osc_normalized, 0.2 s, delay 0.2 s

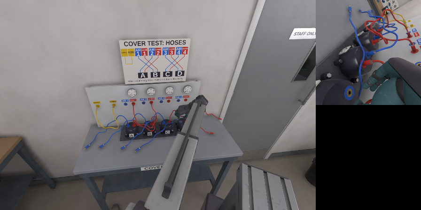R 195 -765 972, 17 -34 -92, 89 46 0, 29, tips 22 27 122, 21 68 123, 4 74 123, -13 74 120, -27 76 107. Base. Head -64 35. Camera -10 89 1696, 35 -74 -58, -90 -43 0

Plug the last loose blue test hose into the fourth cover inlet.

[0.003, -0.006, 0.014, 0.000, 0.000, 0.000, 0.37, 0.000, 0.000, 0.000, 0.000, 0.000, 0.000, 0.000, 0.000, 0.000, 0.000, 0.000, 0.000, 0.000, 0.000, 0.000, 0.000, 0.000, 0.000, 0.000, 0.000]
